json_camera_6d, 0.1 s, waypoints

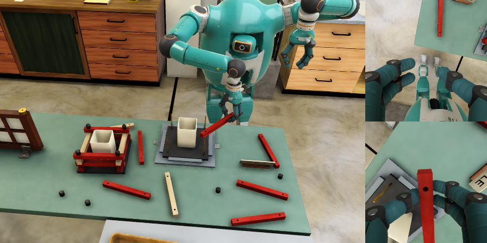R 197 -21 1241, -1 75 66, 66 50 -56, 12, tips 0 -15 144, 12 14 146, -12 14 146. L 434 -224 1139, -1 76 65, -100 5 -8, 30, tips 0 24 146, 12 -23 147, -12 -23 147. Base. Camera 945, 1 -76 -65
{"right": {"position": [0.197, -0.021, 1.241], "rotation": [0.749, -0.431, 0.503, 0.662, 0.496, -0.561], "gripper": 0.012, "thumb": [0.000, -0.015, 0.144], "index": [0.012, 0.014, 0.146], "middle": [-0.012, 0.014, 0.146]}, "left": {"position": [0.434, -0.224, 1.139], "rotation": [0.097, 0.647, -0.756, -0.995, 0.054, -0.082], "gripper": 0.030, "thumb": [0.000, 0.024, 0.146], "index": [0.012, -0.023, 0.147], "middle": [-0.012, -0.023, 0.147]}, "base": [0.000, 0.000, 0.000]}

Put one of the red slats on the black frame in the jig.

{"right": {"position": [0.167, -0.043, 1.235], "rotation": [0.910, -0.266, 0.319, 0.415, 0.603, -0.682], "gripper": 0.000, "thumb": [0.000, 0.009, 0.132], "index": [0.012, -0.007, 0.136], "middle": [-0.012, -0.006, 0.137]}, "left": {"position": [0.434, -0.225, 1.139], "rotation": [0.099, 0.649, -0.755, -0.995, 0.054, -0.084], "gripper": 0.030, "thumb": [0.000, 0.024, 0.146], "index": [0.012, -0.023, 0.147], "middle": [-0.012, -0.023, 0.147]}, "base": [0.000, 0.000, 0.000]}
